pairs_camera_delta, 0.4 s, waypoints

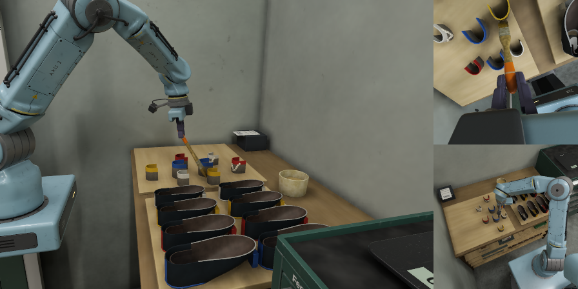R -115 -39 972, 8 95 29, -4 29 -95, 16. Camera 416, 3 -96 -28

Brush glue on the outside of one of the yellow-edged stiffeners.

position x=+7 y=+1 z=-39 rotation rx=-2.7 ry=-24.0 rz=-7.2 grip=-16
